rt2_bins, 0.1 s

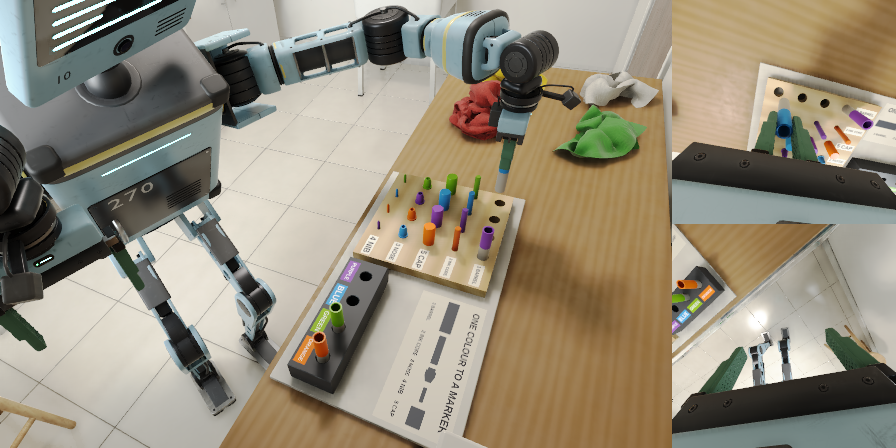R 461 -196 291, 0 0 -100, 0 -100 0, 110. L 568 547 156, 1 0 -100, 41 -91 0, 20. Base. Camera 910 -143 702, -58 42 -70, 66 75 -9

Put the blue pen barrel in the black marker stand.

0 128 128 128 128 128 128 0 127 111 134 128 128 128 255 128 128 128
